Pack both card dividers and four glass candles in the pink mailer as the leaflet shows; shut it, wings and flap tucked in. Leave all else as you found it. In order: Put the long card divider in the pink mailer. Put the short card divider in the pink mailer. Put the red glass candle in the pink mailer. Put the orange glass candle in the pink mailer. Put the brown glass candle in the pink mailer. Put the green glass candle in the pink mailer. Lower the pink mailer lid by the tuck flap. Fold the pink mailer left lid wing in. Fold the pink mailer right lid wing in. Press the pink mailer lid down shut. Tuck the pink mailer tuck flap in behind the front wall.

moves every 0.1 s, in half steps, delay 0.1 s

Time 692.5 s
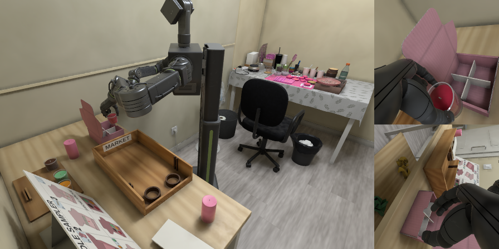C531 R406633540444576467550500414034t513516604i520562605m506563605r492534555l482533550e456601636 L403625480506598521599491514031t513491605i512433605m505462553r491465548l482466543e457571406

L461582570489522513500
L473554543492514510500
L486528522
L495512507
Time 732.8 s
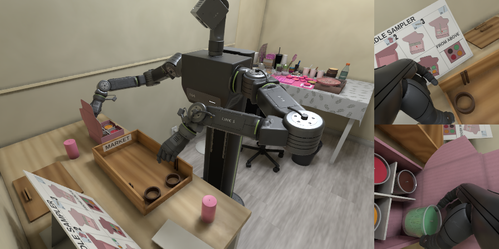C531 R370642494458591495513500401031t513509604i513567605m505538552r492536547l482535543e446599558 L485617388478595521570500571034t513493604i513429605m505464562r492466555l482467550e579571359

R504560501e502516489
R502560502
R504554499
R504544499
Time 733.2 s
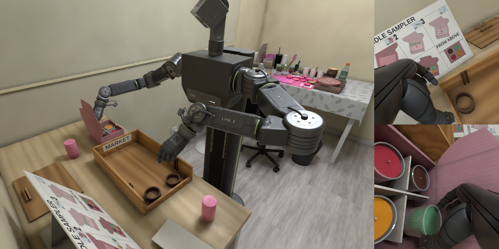C531 R370652494458591495513501401031t513509604i513567605m505538552r492536547l482535543e446601556 L485617388478595521570500571034t513493604i513429605m505464562r492466555l482467550e579570359

R504532499
R502520502
hold
hold
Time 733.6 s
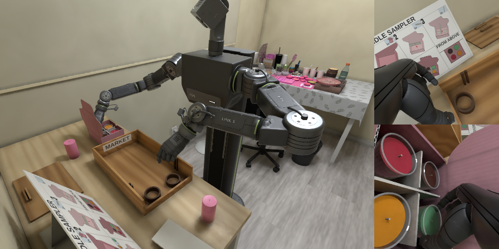C531 R370657494458591495514501401031t513509604i513567605m505538552r492536547l482535543e447604554 L485617388478595521570500571034t513493604i513429605m505464562r492466555l482467550e579570359

hold
R504498499
hold
Rt501512499i500488498
Rt500504500i500496500
R502496502t500499500i500501500
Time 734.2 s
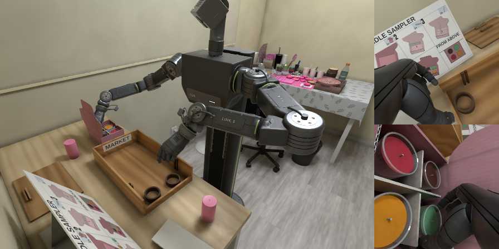C531 R370658494458591495513501401031t513509604i513567605m505538552r492536547l482535543e447604554 L485617388478595521570500571034t513493604i513429605m505464562r492466555l482467550e579570359

R502494502t500499500i501501500
R502490502t500498500i501502500
R502472500
R506450499498500500500i500501500
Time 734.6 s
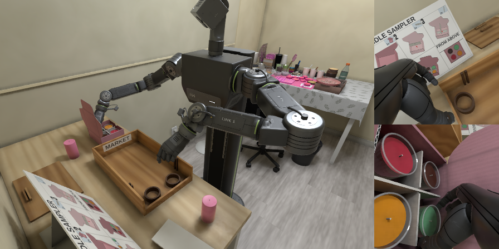C531 R370657494458591495513501401035t513507605i513570605m505538552r492536547l482535543e447604554 L485617388478595521570500571034t513493604i513429605m505464562r492466555l482467550e579570359

R520422498494502499500
R540402495487504497500t500501500m500499504r500498502l500499501
R571390486476506495500m500498506r500498505l500498504
R596388472467508491500m500499507r500499505l500499503
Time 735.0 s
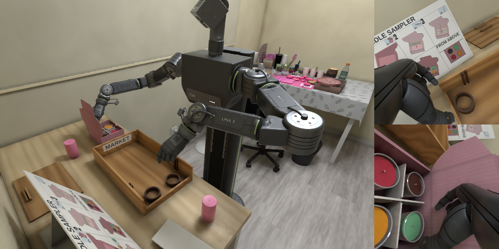C531 R373647493458591493512498401036t513506605i513570605m505538553r492535547l482535543e449601558 L485617388478595521570500571034t513493604i513429605m505464562r492466555l482467550e579570359

R614398452462512488500m500500505r500500503l501498503
R622412432459514483500m500500504r500500502l501499504e566526520
R621430409458516479500r500500502
R615446392457518475500
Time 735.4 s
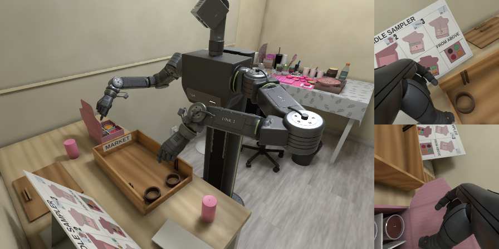C531 R389631486462590478506479402034t513507605i513570605m505536561r492534553l482532548e460604563 L485617388478595521570500571034t513493604i513429605m505464562r492466555l482467550e579571359

R608460377457520471500r500500502
R603472366456522467500
R595480358455524463500e516580433
R590484353454526461500e527606402
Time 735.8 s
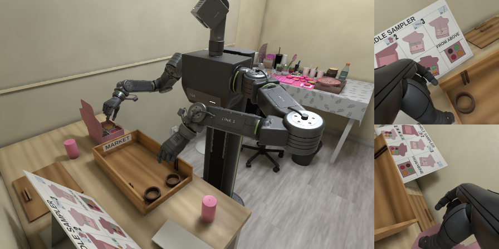C531 R406624467471588462490458410034t513507605i513570605m505536562r492534555l482533550e465610561 L485617388478595521570500571034t513493604i513429605m505464562r492466555l482467550e579571359

R583484348454530459500e545624365
R574482348453532457500e565626336
R565478360458530458500
R551478382465526465500
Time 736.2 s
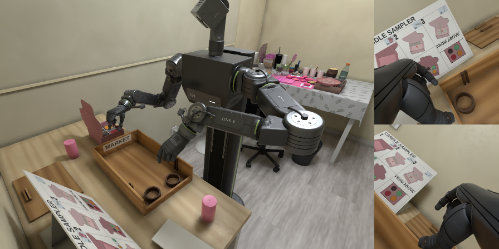C531 R420622441484581443462442428034t513507605i513570605m505536562r492534555l482533550e471628543 L485617388478595521570500571034t513493604i513429605m505464562r492466555l482467550e579571359

R535482420476518477500
hold
hold
hold
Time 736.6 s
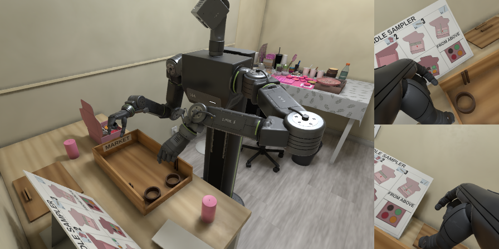C531 R426619428488575435448439440034t513507605i513570605m505536562r492534555l482533550e480638523 L485617387478595521570500571034t513493604i513429605m505464562r492466555l482467550e579571359

hold
hold
hold
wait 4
B499498499
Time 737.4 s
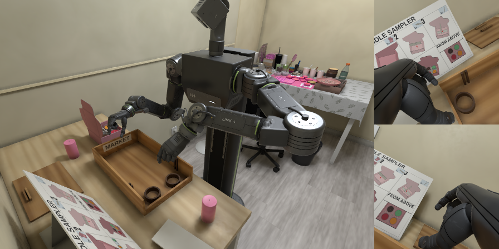C531 R426619427488575434448439440034t513507605i513570605m505536562r492534555l482533550e480639522 L485617388478595521570500571034t513493604i513429605m505464562r492466555l482467550e579571359

B496491497
B491482494
B487472490
B483463487
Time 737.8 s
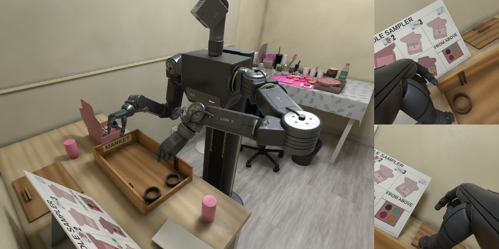C531 R424619431487575435447439441034t513507605i513570605m505536562r492534555l482533550e479638527 L483618391478595522571500570034t513493604i513429605m505464562r492466555l482467550e576571363

R495500507 B479456485
B476450482
B473445480
B472442479
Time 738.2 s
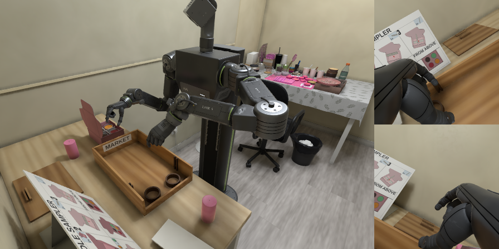C531 R413619457484575435445439443034t513507605i513570605m505536562r492534555l482533550e473638549 L471617414479595523574500567034t513493604i513429605m505464562r492466555l482467550e562571381

B471440479
B471440479
B472442479
B473445480
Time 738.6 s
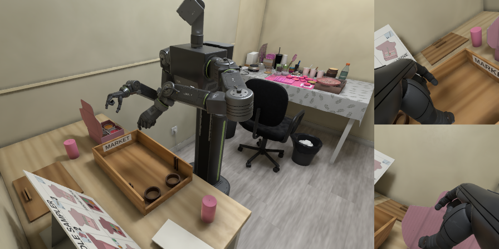C531 R401619492480575436441439447034t513507605i513570605m505536562r492534555l482533550e466638580 L455617445481595524578500562034t513493604i513429605m505464562r492466555l482467550e545571406

B476450482
B479456484
B482463487
B486471490
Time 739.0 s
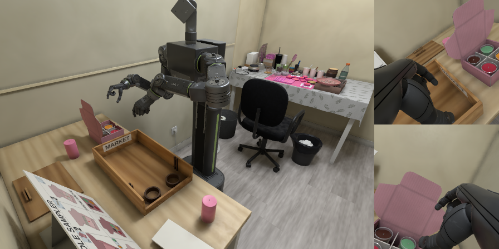C531 R392619524477574437438439451034t513507605i513570605m505536562r492534555l482533550e462638607 L444617474482595525582500558034t513493604i513429605m505464562r492466555l482467550e531571429

B491480493
B496490496
hold
hold
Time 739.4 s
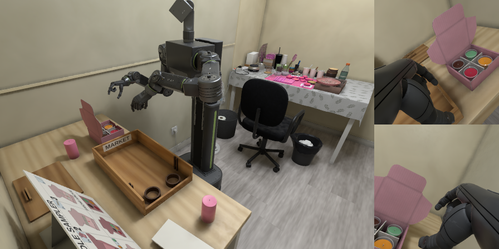C531 R389619537475574438437439452034t513507605i513570605m505536562r492534555l482533550e461639618 L439617486483595525583500556034t513493604i513429605m505464562r492466555l482467550e526571439

hold
hold
hold
hold
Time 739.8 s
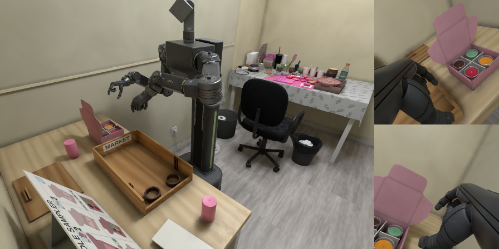C531 R389619535475575438437439452034t513507605i513570605m505536562r492534555l482533550e461638618 L440617484483595526583500556034t513493604i513429605m505464562r492466555l482467550e526571439

hold
Ri499501500
Ri500502500m500500501
Rt500496501i501507501m500501512r500499504l500500502
